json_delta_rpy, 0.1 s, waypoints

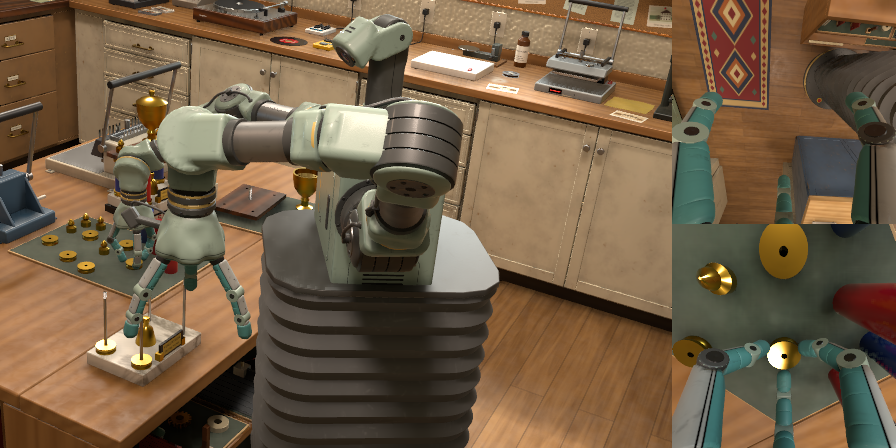R 471 -535 30, 0 0 -100, -96 28 0, 38, tips 0 -27 146, 23 13 146, -23 13 146. L 327 363 416, 0 0 -100, 0 -100 0, 142, tips 0 82 147, 71 -41 147, -71 -41 147. Base. Camera 314 1382 1019, -15 -90 -41, -99 12 9

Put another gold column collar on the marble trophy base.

{"right": {"position": {"x": -0.1, "y": 0.3, "z": -8.2}, "rotation": {"roll": 0.0, "pitch": -0.1, "yaw": 0.0}, "grip": 0.14, "thumb": {"thumb_x": 0.0, "thumb_y": 9.1, "thumb_z": -2.9}, "index": {"index_x": -10.4, "index_y": -5.8, "index_z": -3.9}, "middle": {"middle_x": 10.4, "middle_y": -5.9, "middle_z": -3.9}}, "left": {"position": {"x": -0.3, "y": 0.6, "z": -0.1}, "rotation": {"roll": 0.0, "pitch": -0.1, "yaw": 0.0}}, "base": {"forward": 0.1, "left": 0.2, "turn_left": 0.0}}
